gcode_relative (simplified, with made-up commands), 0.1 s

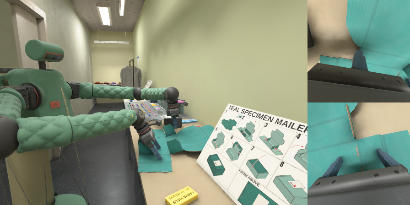R 819 -189 18, 51 9 -85, 17 -99 0, 104. L 894 60 70, 12 2 -99, 17 -99 0, 0. Base. Camera 918 -971 404, -15 97 -17, 99 15 -1

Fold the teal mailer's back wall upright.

T1 G91 G1 X-0.3 Y0.0 Z0.3 A0.0 B0.0 C0.0 S104.1
T2 G91 G1 X-11.7 Y-2.3 Z6.3 A0.4 B-2.4 C0.1 S0.1
